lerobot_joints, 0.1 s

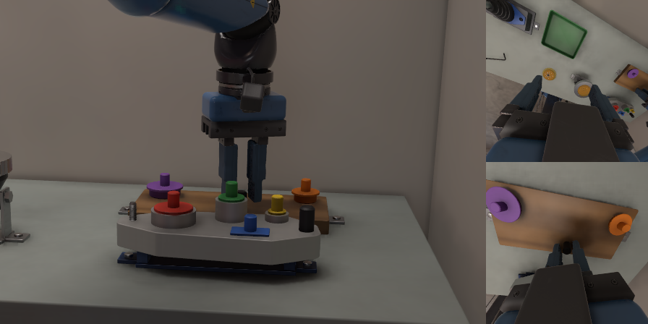R joints 38 16 64 0 -80 -43, 432 -485 44, 0 0 -100, 10 -99 0, 24. L joints -32 32 80 0 -113 32, 531 -68 273, 0 0 -100, 0 -100 0, 94. Torso joints 831. Camera -465 -317 293, 96 -18 -23, -18 -98 3
{"right_j1.pos": 37.5, "right_j2.pos": 16.1, "right_j3.pos": 64.4, "right_j4.pos": 0.1, "right_j5.pos": -80.5, "right_j6.pos": -43.4, "right_grip.pos": 25, "left_j1.pos": -32.2, "left_j2.pos": 32.3, "left_j3.pos": 80.3, "left_j4.pos": 0.0, "left_j5.pos": -112.6, "left_j6.pos": 32.2, "left_grip.pos": 100, "t1.pos": 831.1}

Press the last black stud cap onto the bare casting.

{"right_j1.pos": 37.5, "right_j2.pos": 16.0, "right_j3.pos": 64.2, "right_j4.pos": 0.1, "right_j5.pos": -80.2, "right_j6.pos": -43.4, "right_grip.pos": 3, "left_j1.pos": -32.2, "left_j2.pos": 32.3, "left_j3.pos": 80.2, "left_j4.pos": 0.0, "left_j5.pos": -112.6, "left_j6.pos": 32.2, "left_grip.pos": 100, "t1.pos": 831.1}
